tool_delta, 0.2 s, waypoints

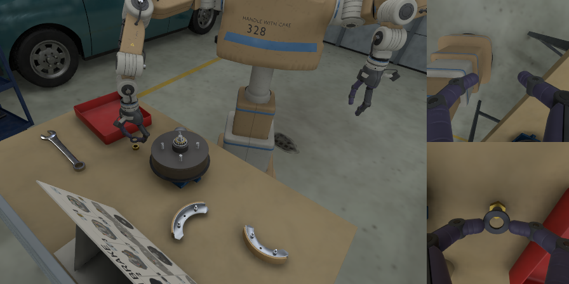R -244 699 795, 0 100 0, -91 0 41, 27, tips 0 -24 131, 0 20 131. L 536 486 802, 0 100 0, -5 0 -100, 50, tips 0 34 145, 0 -33 146. Base. Camera 744, 5 65 76, 100 -8 0

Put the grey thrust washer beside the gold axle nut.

R501498499500500500485t500506497i500490495 L500500500t500501500i500500500 B500500500
